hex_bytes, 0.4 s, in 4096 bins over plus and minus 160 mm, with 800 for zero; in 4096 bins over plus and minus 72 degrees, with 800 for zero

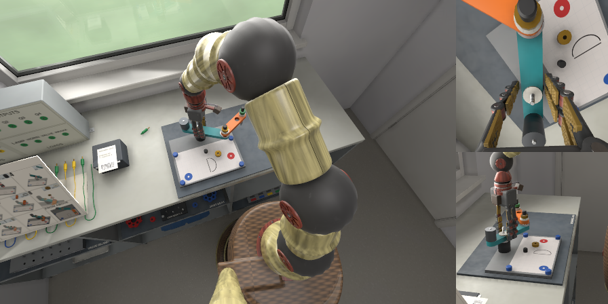R -114 780 493, 0 100 0, -19 0 -98, 51. Camera 875, 0 90 44, 100 0 0

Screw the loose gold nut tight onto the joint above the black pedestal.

80C80D5F57FE7FB767AAF
